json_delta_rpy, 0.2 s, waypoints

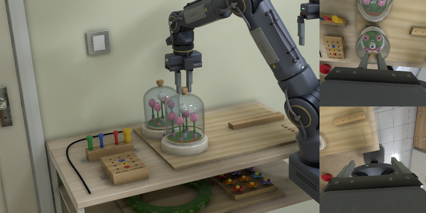R 377 -7 342, 0 0 -100, 0 -100 0, 110. L 431 447 221, 6 2 -100, 11 -99 -1, 25. Base. Camera -1097 894 673, 93 -22 -30, -25 -97 -7

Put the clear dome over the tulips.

{"right": {"position": {"x": 0.2, "y": -0.7, "z": -0.1}, "rotation": {"roll": 0.1, "pitch": -0.1, "yaw": 0.0}}, "left": {"position": {"x": -1.8, "y": -0.4, "z": -7.3}, "rotation": {"roll": 0.7, "pitch": -3.7, "yaw": 0.0}, "grip": 0.00}, "base": {"forward": -0.5, "left": 0.1, "turn_left": 0.0}}
